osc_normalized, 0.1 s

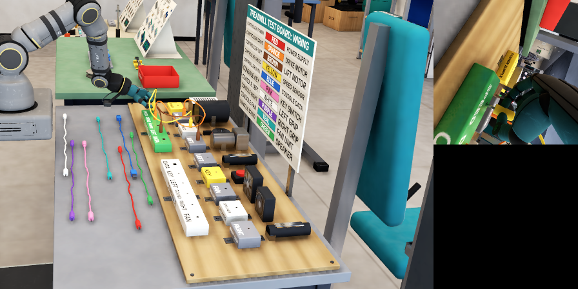R 531 178 866, 63 -60 -49, 68 74 -3, 2, tips 13 28 91, 17 47 93, 6 38 52. Base. Camera 203 -1752 1542, 26 89 -38, 96 -26 7

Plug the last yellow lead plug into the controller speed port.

[0.000, 0.000, 0.000, 0.000, 0.000, 0.000, 1.00, 0.008, 0.013, -0.014, 0.006, -0.012, -0.012, 0.000, 0.000, 0.000, 0.000, 0.000, 0.000]
